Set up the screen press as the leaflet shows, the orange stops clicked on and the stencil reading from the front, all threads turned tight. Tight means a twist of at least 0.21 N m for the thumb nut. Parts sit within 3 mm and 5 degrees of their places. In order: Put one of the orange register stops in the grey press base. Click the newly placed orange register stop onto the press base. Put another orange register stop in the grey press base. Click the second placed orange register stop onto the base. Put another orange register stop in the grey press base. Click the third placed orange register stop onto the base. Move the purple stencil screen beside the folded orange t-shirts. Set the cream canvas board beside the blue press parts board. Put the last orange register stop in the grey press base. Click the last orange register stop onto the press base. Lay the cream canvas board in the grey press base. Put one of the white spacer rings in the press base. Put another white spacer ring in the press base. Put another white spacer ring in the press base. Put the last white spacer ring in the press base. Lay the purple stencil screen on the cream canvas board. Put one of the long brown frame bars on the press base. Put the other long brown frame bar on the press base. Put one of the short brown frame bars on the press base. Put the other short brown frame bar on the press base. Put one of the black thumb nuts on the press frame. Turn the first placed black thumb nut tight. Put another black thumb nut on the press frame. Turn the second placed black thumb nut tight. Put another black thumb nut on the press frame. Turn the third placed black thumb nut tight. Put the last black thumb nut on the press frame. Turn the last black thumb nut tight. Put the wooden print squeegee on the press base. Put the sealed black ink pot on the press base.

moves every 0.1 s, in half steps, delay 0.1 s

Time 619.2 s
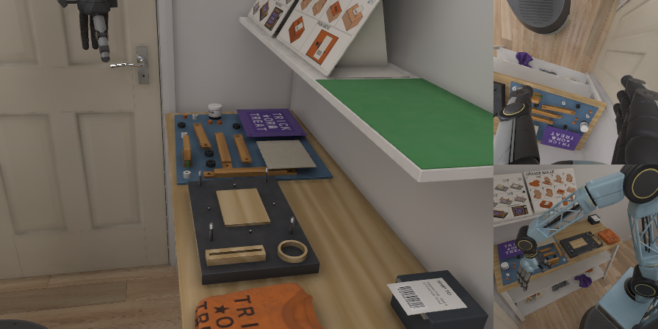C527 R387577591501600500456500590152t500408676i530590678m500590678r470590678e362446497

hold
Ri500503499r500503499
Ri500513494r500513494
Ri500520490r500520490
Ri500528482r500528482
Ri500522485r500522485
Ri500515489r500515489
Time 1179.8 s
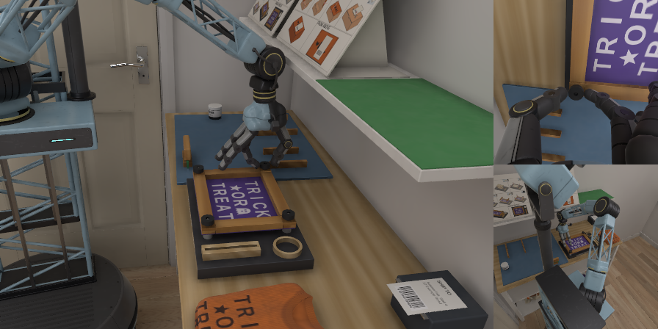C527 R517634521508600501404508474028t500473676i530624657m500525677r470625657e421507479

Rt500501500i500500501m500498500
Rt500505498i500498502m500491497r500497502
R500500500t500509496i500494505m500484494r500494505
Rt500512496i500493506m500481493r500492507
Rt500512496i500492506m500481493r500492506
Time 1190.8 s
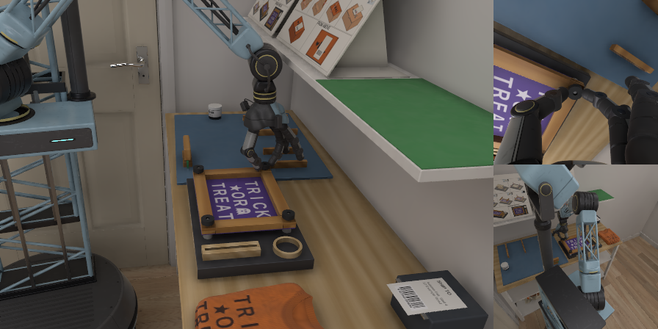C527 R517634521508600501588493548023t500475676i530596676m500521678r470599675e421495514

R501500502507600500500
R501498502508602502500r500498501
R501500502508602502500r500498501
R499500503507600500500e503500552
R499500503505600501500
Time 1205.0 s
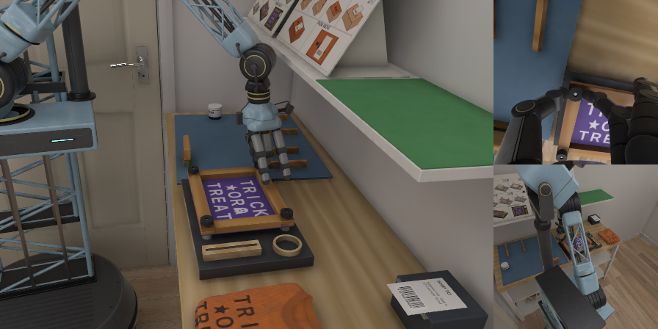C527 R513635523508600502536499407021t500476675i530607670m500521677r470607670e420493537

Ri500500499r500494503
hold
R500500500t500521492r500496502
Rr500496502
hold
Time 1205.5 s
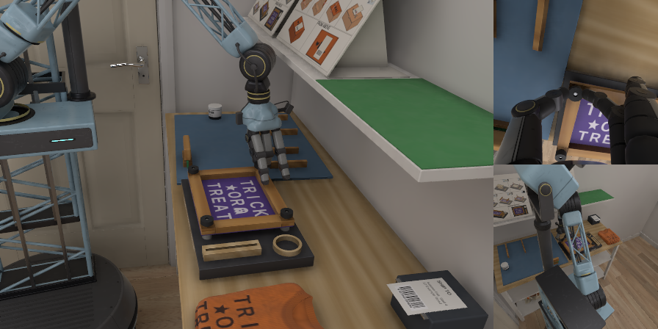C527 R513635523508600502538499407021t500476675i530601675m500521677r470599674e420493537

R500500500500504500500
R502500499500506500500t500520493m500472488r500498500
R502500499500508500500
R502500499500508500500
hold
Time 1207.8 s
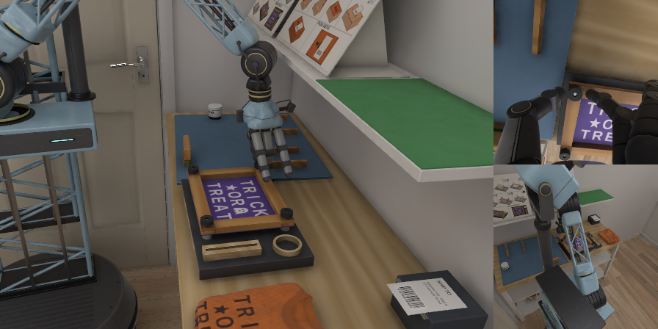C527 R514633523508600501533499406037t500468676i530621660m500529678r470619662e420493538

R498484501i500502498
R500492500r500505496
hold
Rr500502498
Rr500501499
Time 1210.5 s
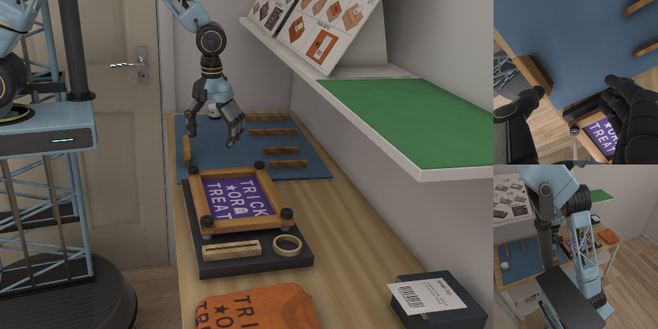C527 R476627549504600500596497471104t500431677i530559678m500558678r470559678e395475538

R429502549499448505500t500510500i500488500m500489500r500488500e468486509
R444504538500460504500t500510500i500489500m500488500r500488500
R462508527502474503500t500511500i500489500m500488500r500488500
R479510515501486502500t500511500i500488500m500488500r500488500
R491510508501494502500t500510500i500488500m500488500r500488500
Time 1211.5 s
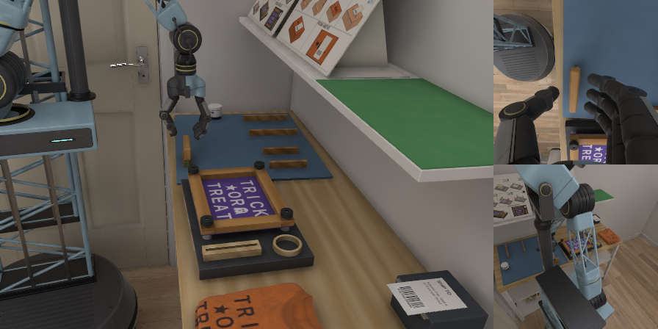C527 R457629562500600500598500518047t500459676i530529678m500529679r470529678e387472539

Rt500507498i500495499m500496499r500496499
Rt500501500i500499500m500500499r500499500
R500506500t500502500r500501500
R500514500t500504500i500499500m500499500r500499500
R499526498t500500501i500501500m500501500r500501500
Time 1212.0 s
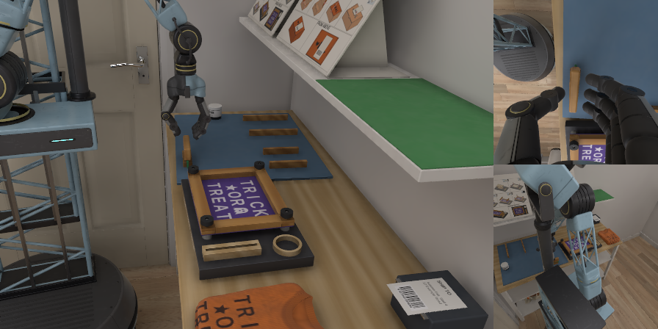C527 R458630562500600500598500518035t500468676i530526678m500526678r470526678e388472539

R496536498t500502500
R499534498
R500524500
R500512500
R497506499
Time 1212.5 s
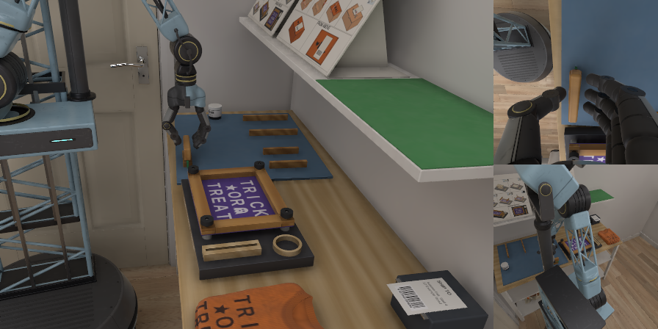C527 R457637561500600500598500518033t500470676i530527678m500527678r470527678e394475541

R500502500
hold
R500500500t500502500i500497500m500499500r500498500
Rt500505500i500495500m500496500r500496500
Ri500495500r500496500
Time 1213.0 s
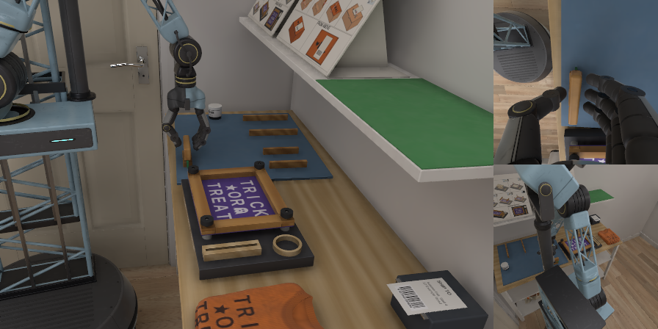C527 R457638561500600500598500518032t500471676i530526678m500527678r470526678e394475541

Rt500505500i500495500m500496500r500496500
Rt500505500i500495500m500496500r500496500
Rt500505500i500495500m500496500r500496500
Rt500505500i500495500m500496500r500496500
Rt500500499i500499500m500496500r500496500
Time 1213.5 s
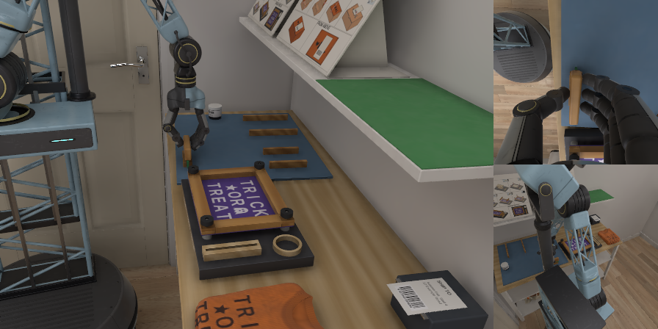C527 R457638561500600500598500518019t500478676i530519678m500520678r470520678e394475541

Rt500499499m500496500r500496500
Rm500496500r500501500
Rt500505499i500497499m500499500r500499500
Rt500512496i500493498m500498499r500496498
Rt500518494i500491497m500494498r500492497
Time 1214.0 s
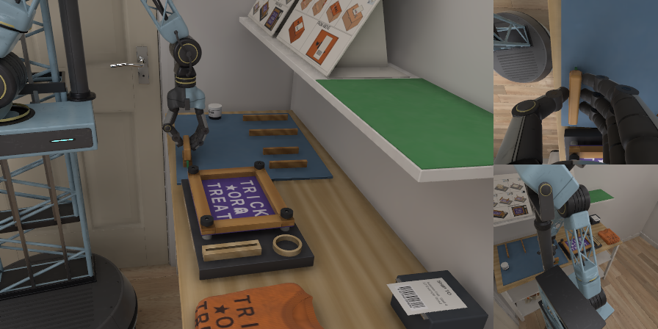C527 R457638561500600500598500518017t500477676i530518678m500518678r470518678e394475541

Rt500517494i500490497m500492497r500491497
Rt500516494i500490496
hold
hold
R500484500
R501466502
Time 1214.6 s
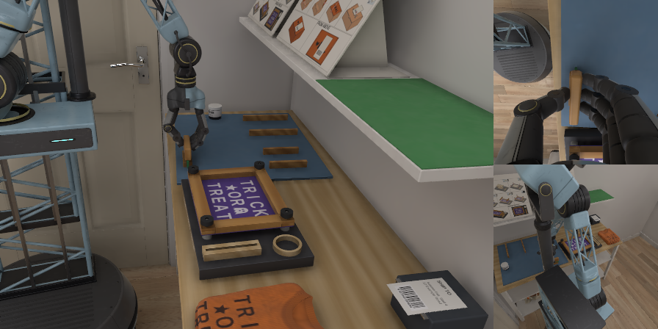C527 R457638561500600500598500518015t500480675i530518678m500518678r470518678e394475541

R501440502
R501422495498496501500
R507410465497486499500
R517416431495474499500
R527444400493464500500
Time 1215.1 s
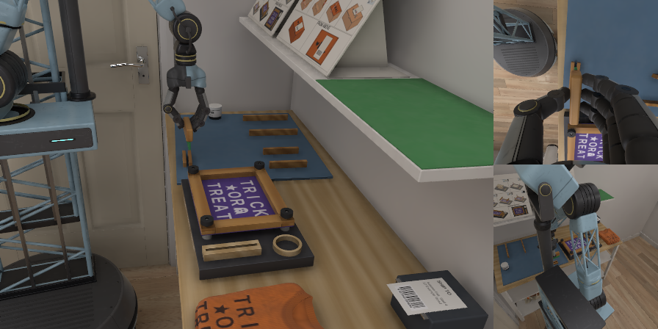C527 R459620557501600499597499525015t500480675i530517678m500518678r470518678e382469537

R533478383493456500500
R534498373490452499500e510502473
R533500371490452499500
R532500374488452500500
R533504371488452500500
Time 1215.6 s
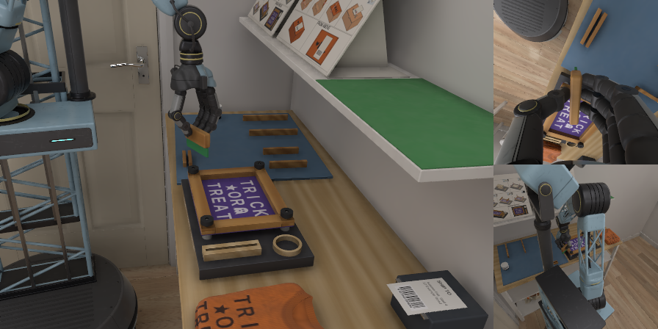C527 R468614525504600492578502562015t500480675i530517678m500518678r470518678e380468528

R533504371487450501500
R534500373487450501500
R534500373487452501500
R536502372487452501500
R534502373485452502500e527518459
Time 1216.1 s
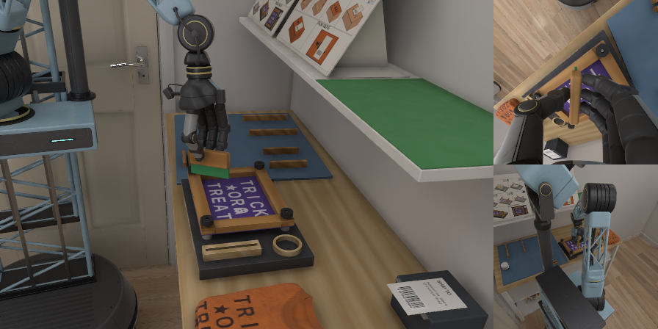C527 R477615490508598484543511590015t500480675i530517678m500518678r470518678e386471516

R534502373486452504500e527520459
R534502373484452505500
R534502373484454505500
R531506379484456505500
R528512390487460505500
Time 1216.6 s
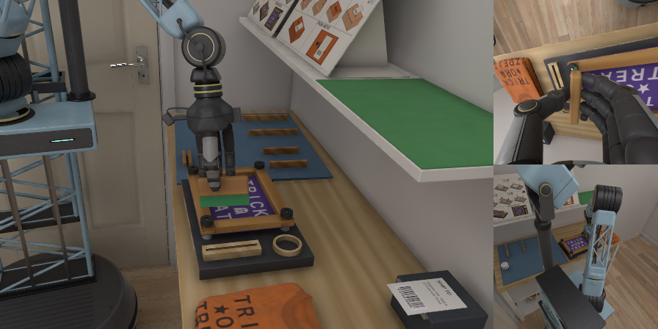C527 R487616456512596476500524597015t500480675i530517678m500518678r470518678e393477503

R522530419490470503500
R514546450492480502500
R509544480
R502532496m500491496
R499518503
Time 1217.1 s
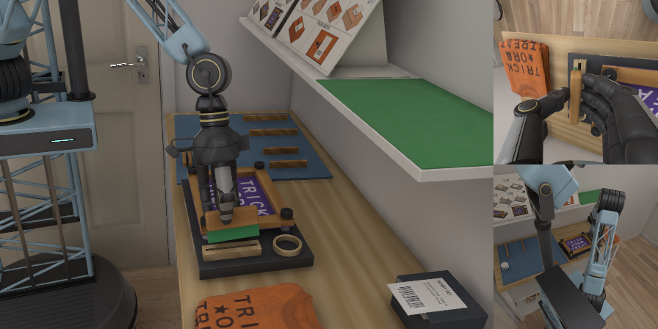C527 R492625440513595473480530593015t500480675i530517678m500518678r470518678e400484491

R499510503
hold
hold
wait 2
R500500500
R497504499503498498500
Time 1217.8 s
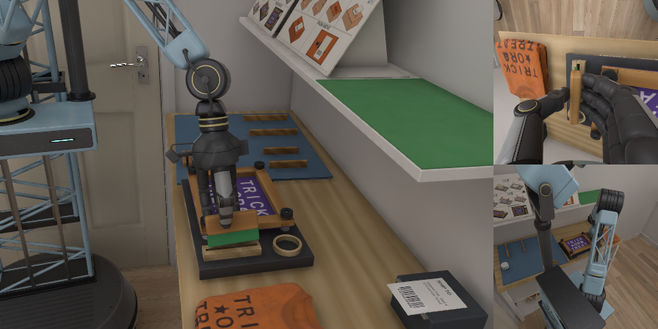C527 R492627440514595472480530593014t500480675i530517678m500518677r470518678e402485491

R497508499505498497500
R498508497
R500508500502500499500
R500504504
R499502505
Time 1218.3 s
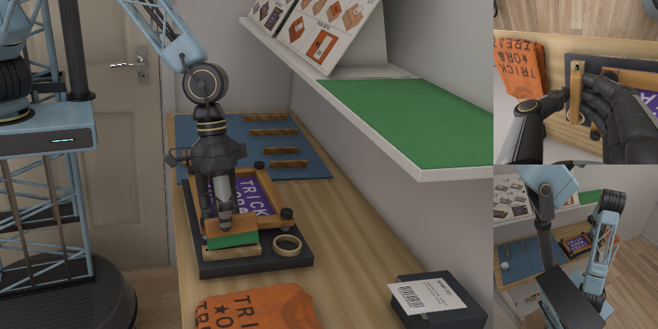C527 R491628440515596475480528594014t500480675i530517678m500518677r470518678e401486489

R498502504503500501500t500515495i500491497r500490496
R498502501505500501500
R499500494513500502500
R498500489518500503500
R499500487521498504500
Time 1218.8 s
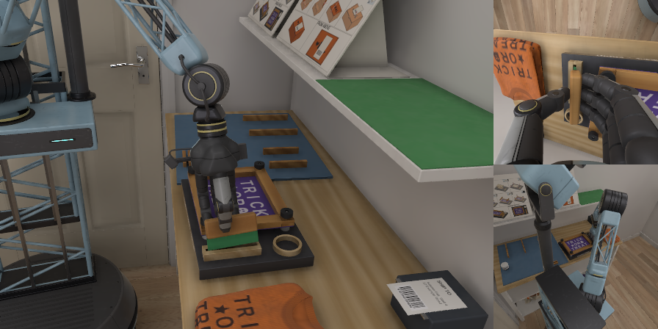C527 R491629440514597479479524595014t500480675i530517678m500517677r470518678e400487486

R499500487521498504500e493518453
R499500487519498505500e495520456
R500500488519500505500
R499500487519500505500
R502502492513500506500
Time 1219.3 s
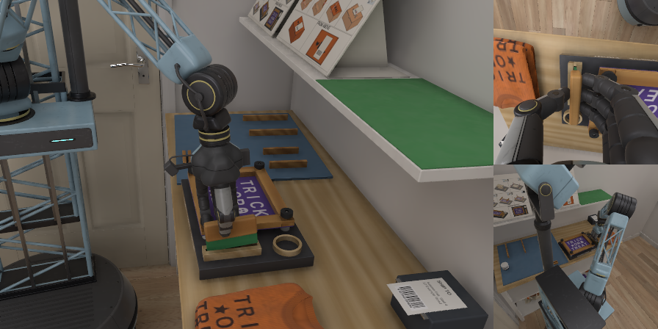C527 R491629437510599496477506597014t500480675i530517678m500517677r470517678e398492473

R505504497508500509500
R506508499503500510500
R505510497501500506500
R504510500502500503500
R503508501
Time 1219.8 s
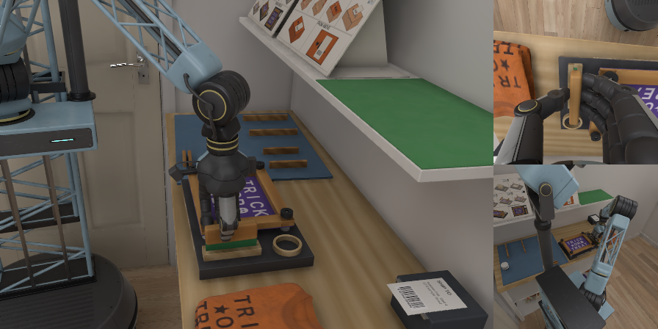C527 R492631436503600503477498597014t500479676i530517678m500517677r470517678e402497468

R503510501501500502500
R500508500
R500506500
hold
hold
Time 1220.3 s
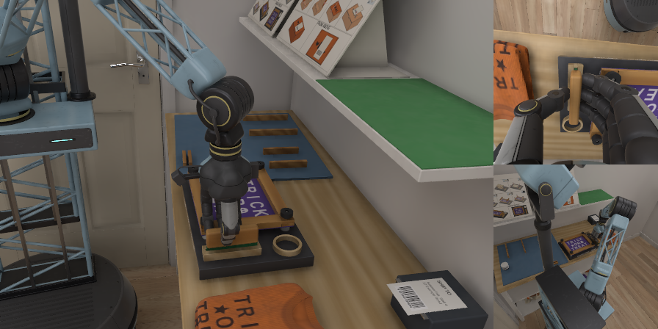C527 R493633436501600504477497597014t500479676i530517678m500517677r470517678e403499467

Rt500511496i500493498m500494498r500493498
R500500500500500500500t500504499i500498499m500498499r500498499
Rt500499500i500501500m500501500r500501500
hold
R500500500t500499500i500501500m500501500r500501500
Rt500499500i500501500
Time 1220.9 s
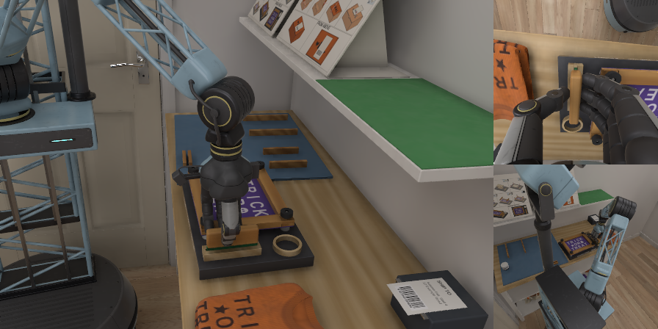C527 R493633436501600504477497597018t500477676i530519678m500519678r470519678e403499468

Rt500497500i500503500m500503500r500503500
Rt500494500i500506500m500505500r500506500
Rm500505500
Rt500497500
Rm500502500
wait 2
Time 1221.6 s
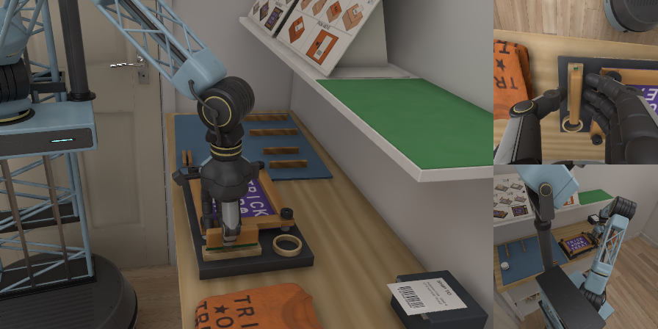C527 R493633436501600504477497597029t500472676i530525678m500525678r470525678e403499467

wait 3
Re488506479
Re479510464
Re479512461
Re480514463
Re479516461
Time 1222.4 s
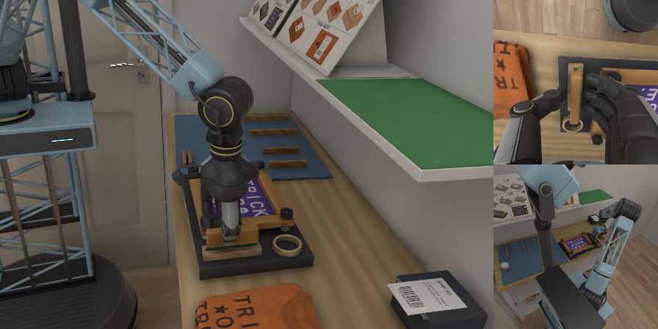C527 R493633436501600503477497597029t500472676i530525678m500525678r470525678e400501462

Re478518462
Re478518462
Re479520461
Re479522461
Re479526461
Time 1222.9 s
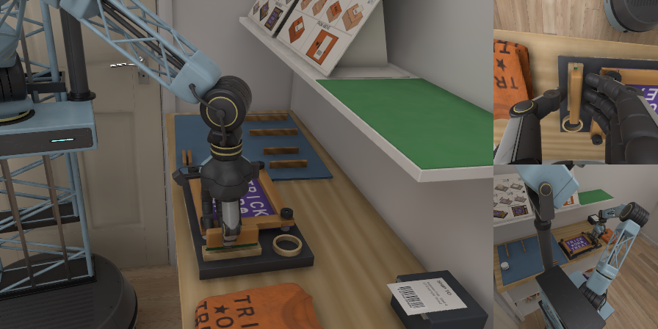C527 R493633436501600503477497597029t500472676i530525678m500525678r470525678e395505452

R501500502e479526461
Re479528461
Re479530461
Re479534461
Re479534461
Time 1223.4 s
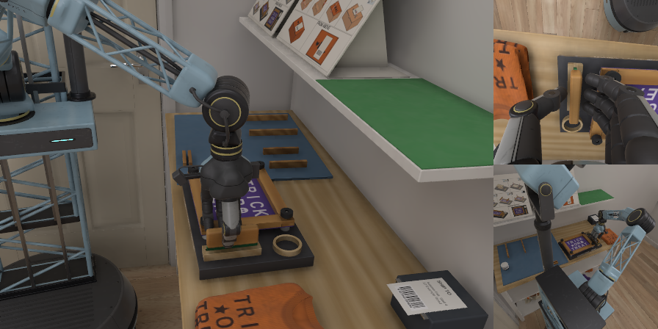C527 R493633436501600503477497597029t500472676i530525678m500525678r470525678e389512441

Re481538460
Re482540462
Re482542462
Re483544464
Re484546465
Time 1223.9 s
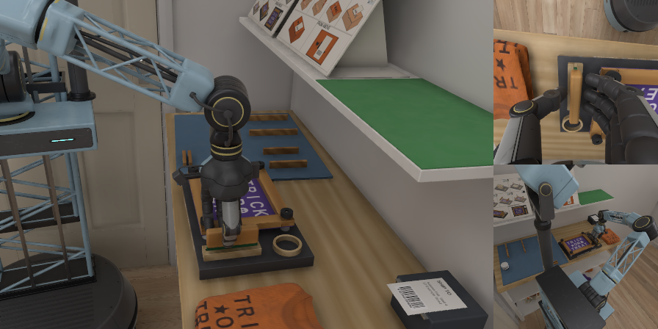C527 R493633436501600503477497597029t500472676i530525678m500525678r470525678e384523431

Re484550465
Re487552466
Re487556466
Re489558469
R498500501e490560471
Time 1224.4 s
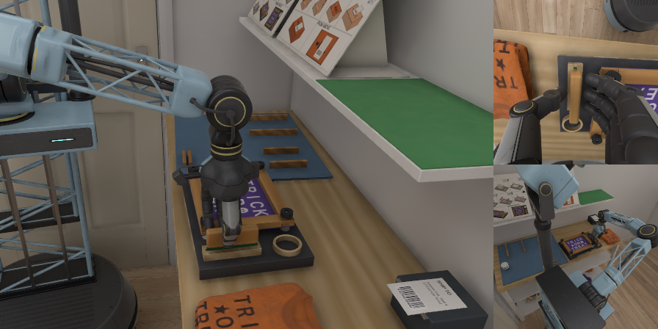C527 R493633436501600503477497597029t500472676i530525678m500525678r470525678e380536422

Re491560473
Re495562475
Re494564478
Re498566480
Re499568482
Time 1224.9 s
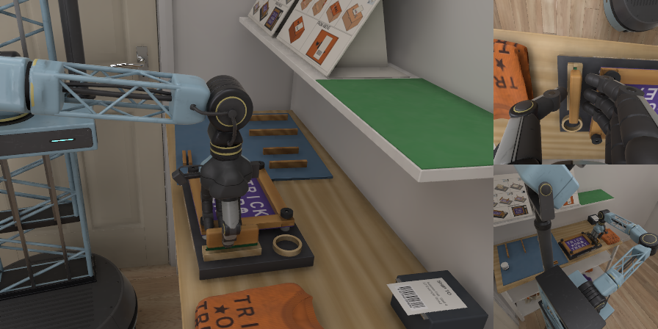C527 R493633436501600503477497597029t500472676i530525678m500525678r470525678e378553415

Re501568486
Re503568489
Re507570491
Re508572493
Re510572497
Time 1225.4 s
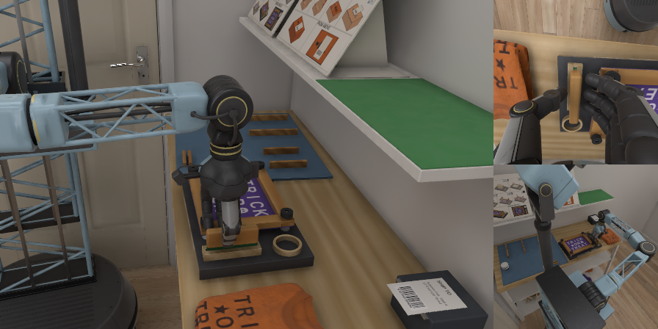C527 R493633436501600503477497597029t500472676i530525678m500525678r470525678e378571411

Re512570500
hold
hold
hold
hold
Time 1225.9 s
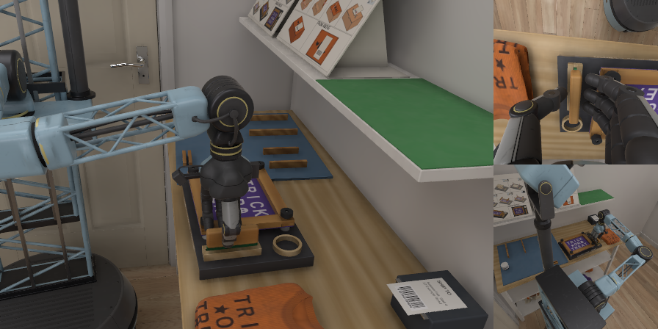C527 R493633436501600503477497597029t500472676i530525678m500525678r470525678e380584410

R502486499t500499500i500501500m500502501r500501500e504512500
R502468499t500496500i500505500m500505501r500505500e501476502
R500448507t500492500i500508500m500508500r500508500e499426503
R496430525500504500500t500489500i500511500m500510500r500511500e499412505
R495440566501512502500t500488500i500512500m500512500r500512500e508440509
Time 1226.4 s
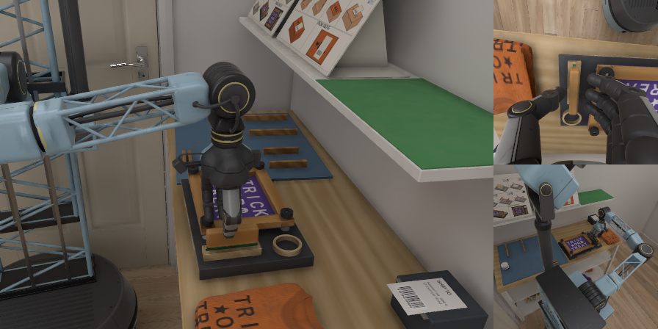C527 R493624437501600503477497597039t500468676i530531678m500530678r470531678e380578411

R492466605501518502500t500488500i500511500m500512500r500511500e519466512
R491484626501522502500m500508500e526482512
R489498630501522502500e531490514
R490508627504522502500e538494517
R492510631504522502500e545496520
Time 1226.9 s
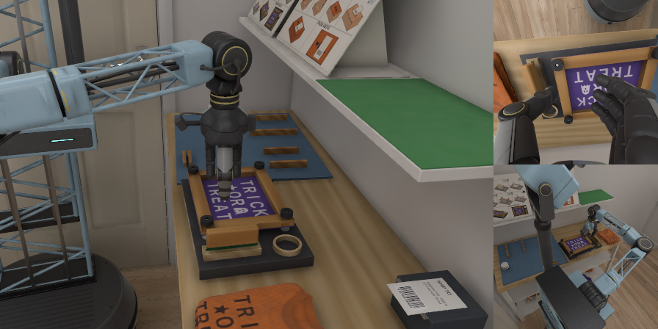C527 R490619466501600503495497600064t500455676i530543678m500543678r470543678e385567414

R490508632504522502500e549494524
R490508632502522503500e554490528
R489508630502522503500e556488532
R489508630504522502500e562490538
R489508630503522501500e564492541
